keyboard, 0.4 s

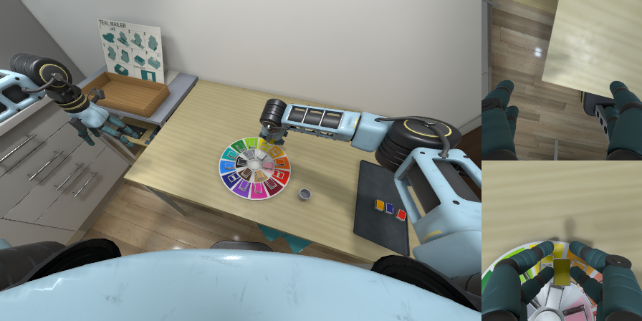R 139 530 443, 19 91 37, 89 -1 -45, 17, tips 19 -17 131, 19 17 131, -19 18 131, -19 -17 131. L -422 415 339, 0 100 0, 100 0 -5, 112, tips 19 66 131, 19 -66 131, -19 -66 131, -19 66 131. Base. Camera 610, 0 85 52, 100 0 0

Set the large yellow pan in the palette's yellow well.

R> a15 f17 w7 q1 middle 0 -1 0 ring 0 1 0
